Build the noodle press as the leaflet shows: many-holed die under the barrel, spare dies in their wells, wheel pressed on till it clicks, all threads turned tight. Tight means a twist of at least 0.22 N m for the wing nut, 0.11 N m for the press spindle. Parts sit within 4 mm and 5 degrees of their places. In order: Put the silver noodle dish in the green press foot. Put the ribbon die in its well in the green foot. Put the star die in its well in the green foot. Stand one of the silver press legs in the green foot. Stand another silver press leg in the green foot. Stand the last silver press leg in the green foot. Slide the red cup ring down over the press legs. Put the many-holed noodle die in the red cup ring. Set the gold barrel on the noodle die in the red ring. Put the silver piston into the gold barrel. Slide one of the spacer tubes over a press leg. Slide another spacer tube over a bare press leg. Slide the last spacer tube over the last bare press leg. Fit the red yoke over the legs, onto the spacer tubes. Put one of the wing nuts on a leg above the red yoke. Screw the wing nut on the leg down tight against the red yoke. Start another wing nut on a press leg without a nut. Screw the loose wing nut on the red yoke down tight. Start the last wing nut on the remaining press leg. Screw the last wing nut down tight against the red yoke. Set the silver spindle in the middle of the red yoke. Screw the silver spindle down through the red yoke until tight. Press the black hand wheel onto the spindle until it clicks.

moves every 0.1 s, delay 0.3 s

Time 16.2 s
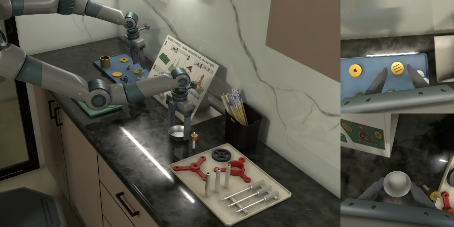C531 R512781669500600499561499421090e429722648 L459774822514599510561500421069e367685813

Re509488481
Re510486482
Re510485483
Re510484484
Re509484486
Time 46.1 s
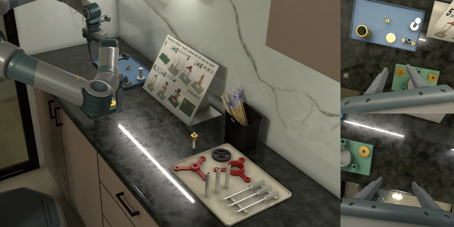C531 R440753679500600500561500421105e438695594 L410750784504600506579500439067e344671831

L471499568498500502500e453497514
L473501566498500502500e457499511
L475503561
L479505551499499501500
L484507538
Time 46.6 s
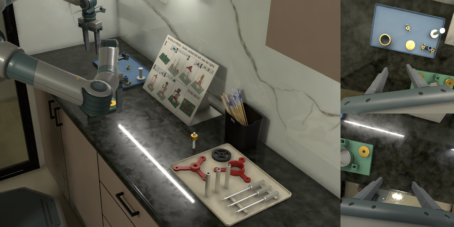C531 R440753679500600500561500421105e438695594 L399749812502600502579500439067e321669840

L489508525500500501500
L493507514
L496505507
L497503504
hold
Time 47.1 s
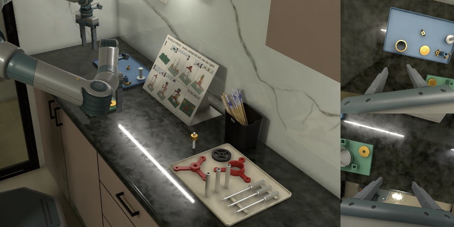C531 R440753679500600500561500421105e438695594 L392751830500600500579500439067e309670843

hold
hold
hold
hold
hold
L500498498
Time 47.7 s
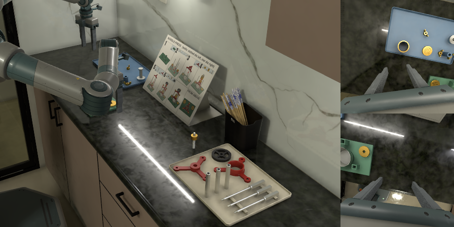C531 R440753679500600500561500421105e438695594 L391753832500600500579500439067e308670843

L501498497
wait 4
B500498502
B498492507
B497482515
B495470523
